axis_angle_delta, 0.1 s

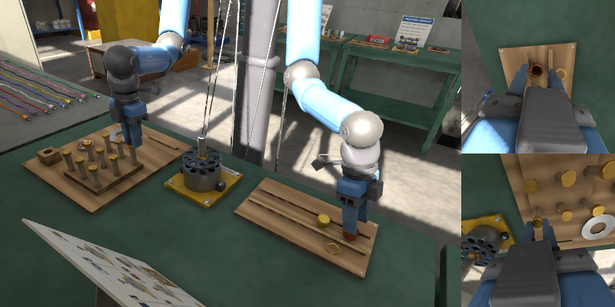R 525 -38 94, 0 0 -100, 0 -100 0, 21. L 412 564 50, 6 25 -97, 97 -25 0, 44. Base. Camera 956 550 516, -71 -43 -55, -55 83 5

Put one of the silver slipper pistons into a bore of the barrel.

right position: -0.1 0.1 3.0; gripper: 0.0
left position: 0.0 0.0 0.0; gripper: 4.5
